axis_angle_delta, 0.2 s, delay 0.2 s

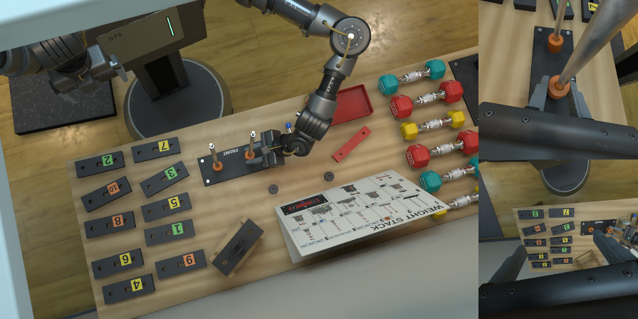R 287 -135 492, 0 0 -100, 0 100 0, 110. L 497 151 66, -23 -67 -71, -95 32 0, 31. Base. Camera 703 11 1311, -16 8 -98, 42 91 0

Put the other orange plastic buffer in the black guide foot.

right position: 0.0 0.0 0.0
left position: -0.1 0.0 -3.4; rotation: 0.24 -0.73 0.64 0.2; gripper: 0.0
